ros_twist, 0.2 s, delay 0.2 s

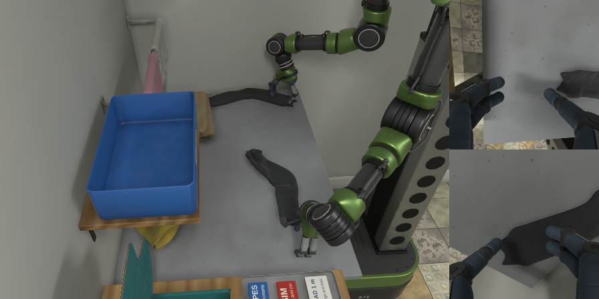R 328 -332 47, 10 -10 -99, 73 -66 15, 59, tips 0 -39 145, 12 38 147, -12 38 146. L 393 403 86, 14 -14 -98, 0 -99 14, 54, tips 0 36 146, 12 -35 147, -12 -35 146. Base. Camera 600 996 1001, -1 -73 -68, -100 4 -3

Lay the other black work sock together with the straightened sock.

right_twist: {linear: {x: -0.024, y: -0.040, z: -0.034}, angular: {x: 0.11, y: 0.15, z: 0.31}}
right_gripper: {position: 0.060}
right_thumb: {thumb_x: 0.000, thumb_y: 0.000, thumb_z: 0.000}
right_index: {index_x: 0.000, index_y: 0.000, index_z: 0.000}
right_middle: {middle_x: 0.000, middle_y: 0.000, middle_z: 0.000}
left_twist: {linear: {x: 0.000, y: 0.000, z: 0.000}, angular: {x: 0.00, y: 0.00, z: 0.00}}
left_gripper: {position: 0.055}
left_thumb: {thumb_x: 0.000, thumb_y: 0.000, thumb_z: 0.000}
left_index: {index_x: 0.000, index_y: 0.000, index_z: 0.000}
left_middle: {middle_x: 0.000, middle_y: 0.000, middle_z: 0.000}
cmd_vel: {linear: {x: 0.000, y: 0.000}, angular: {z: 0.00}}
